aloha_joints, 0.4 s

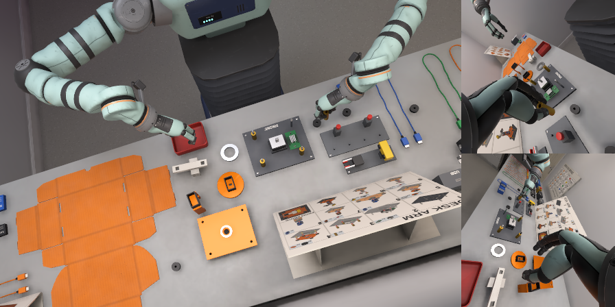R joints 62 87 -37 126 122 -72 18, 427 -205 241, -1 0 -100, 54 84 0, 42, tips 13 12 105, 20 67 106, 5 67 106. L joints 52 71 -39 114 125 -79 -17, 439 194 134, 0 1 -100, -8 100 1, 5, tips 12 -29 104, 19 -47 106, 4 -47 105. Torso joints 209. Base. Camera 854 -46 1124, -36 -5 -93, 26 95 -15
[0.903, 1.233, -0.675, 1.984, 2.185, -1.373, -0.301, 0.07, 0.012, -0.029, 0.104, 0.019, -0.047, 0.106, 0.004, -0.047, 0.105, 1.090, 1.518, -0.641, 2.200, 2.129, -1.252, 0.318, 0.52, 0.013, 0.012, 0.105, 0.020, 0.067, 0.106, 0.005, 0.067, 0.106, 0.209, 0.000, 0.000, 0.000]

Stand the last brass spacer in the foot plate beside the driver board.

[1.000, 1.064, -0.792, 2.104, 2.048, -1.365, -0.143, 0.00, 0.014, -0.041, 0.099, 0.018, -0.040, 0.103, 0.005, -0.042, 0.103, 1.090, 1.519, -0.641, 2.201, 2.128, -1.251, 0.319, 0.52, 0.013, 0.012, 0.105, 0.020, 0.067, 0.106, 0.005, 0.067, 0.106, 0.209, 0.000, 0.000, 0.000]
